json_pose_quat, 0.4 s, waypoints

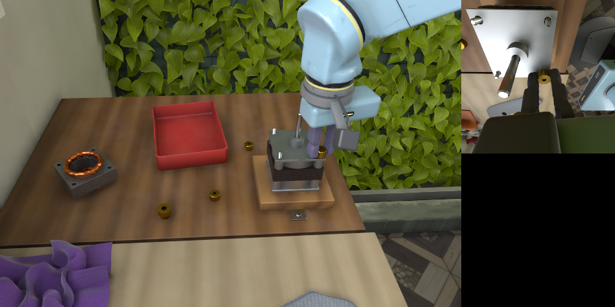R 459 -228 106, 0 0 -100, -97 -23 0, 16. Camera 618 214 463, -5 -77 -63, -100 6 1
{"arm": {"position": [0.459, -0.228, 0.106], "rotation": [0.002, 0.785, -0.619, -0.001], "gripper": 0.016}}

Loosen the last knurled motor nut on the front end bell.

{"arm": {"position": [0.455, -0.221, 0.106], "rotation": [0.000, 0.981, -0.194, 0.000], "gripper": 0.000}}
